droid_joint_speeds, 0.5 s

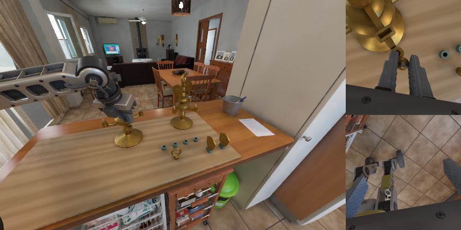R joints 121 72 -96 119 -70 105 -130, 340 -300 217, 0 0 -100, 0 -100 0, 110. L joints 125 77 -110 125 -95 84 56, 414 326 180, 40 6 -91, 16 -99 1, 16. Torso joints 472. Base. Head 20 31. Camera 124 31 428, 80 30 -52, 35 -94 0

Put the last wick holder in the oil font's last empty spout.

[0.00, -0.01, 0.00, 0.00, 0.00, 0.00, 0.00, 0.00, -0.11, 0.02, -0.05, -0.05, -0.10, -0.11, -0.06, 1.00, 0.000, 0.000, 0.000, 0.000, 0.00, 0.00]
